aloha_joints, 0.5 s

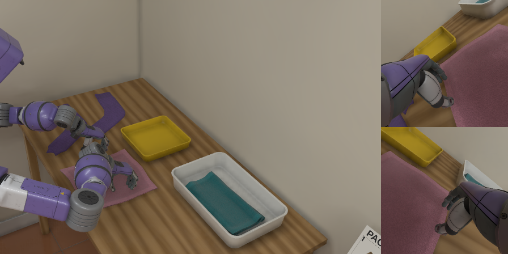R joints 97 39 -86 107 36 -74 75, 550 -99 856, 0 0 -100, 100 -1 0, 46, tips 15 16 124, 21 77 126, 4 77 126, -13 78 122. L joints 72 37 -52 108 28 -82 52, 554 131 856, 0 0 -100, -100 1 0, 46, tips 15 -17 124, 21 -77 125, 4 -78 125, -12 -78 122. Torso joints 410. Base. Camera 2 -1292 2022, 48 67 -57, 83 -55 5
[1.250, 0.646, -0.915, 1.878, 0.487, -1.423, 0.906, 0.48, 0.015, -0.017, 0.124, 0.021, -0.077, 0.125, 0.004, -0.078, 0.125, -0.012, -0.078, 0.122, 1.687, 0.688, -1.500, 1.874, 0.625, -1.290, 1.316, 0.48, 0.015, 0.016, 0.124, 0.021, 0.077, 0.126, 0.004, 0.077, 0.126, -0.013, 0.078, 0.122, 0.410, 0.000, 0.000, 0.000]

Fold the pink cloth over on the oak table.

[1.216, 0.640, -0.927, 1.847, 0.453, -1.373, 0.908, 0.48, 0.015, -0.017, 0.124, 0.021, -0.077, 0.125, 0.004, -0.077, 0.125, -0.012, -0.077, 0.121, 1.646, 0.678, -1.511, 1.842, 0.580, -1.256, 1.324, 0.48, 0.015, 0.016, 0.124, 0.021, 0.077, 0.125, 0.004, 0.077, 0.126, -0.013, 0.077, 0.122, 0.410, 0.000, 0.000, 0.000]
